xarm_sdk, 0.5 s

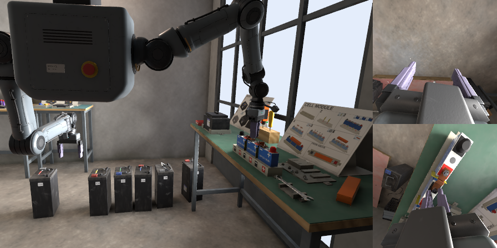R 225 -684 942, 0 0 -100, 75 -66 0, 16. L 454 259 751, 0 0 -100, 0 -100 0, 94. Base. Camera -770 -295 1175, 98 -7 -19, -6 -100 3
right.set_servo_cartesian([225.0, -683.6, 942.2, -179.8, -0.1, 49.0])
right.set_gripper_position(144)
left.set_servo_cartesian([454.2, 258.7, 751.2, -180.0, 0.0, 0.0])
left.set_gripper_position(850)
base.move(0.0, 0.0, 0.0)

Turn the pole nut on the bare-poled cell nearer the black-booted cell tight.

right.set_servo_cartesian([230.3, -685.9, 938.3, -179.9, -0.1, 97.9])
left.set_servo_cartesian([454.1, 258.7, 751.1, -180.0, 0.0, 0.0])
